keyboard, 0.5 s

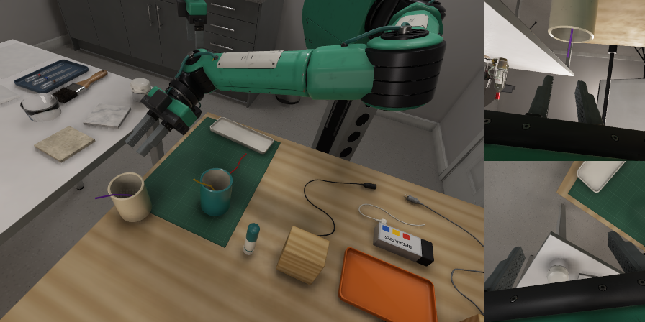R -107 312 787, 0 100 0, 32 0 -95, 110. L -177 378 408, -57 50 -65, 75 -1 -66, 30. Camera 1365, 7 70 71, 100 -10 0

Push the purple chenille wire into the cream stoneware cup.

L> d7 r23 w8
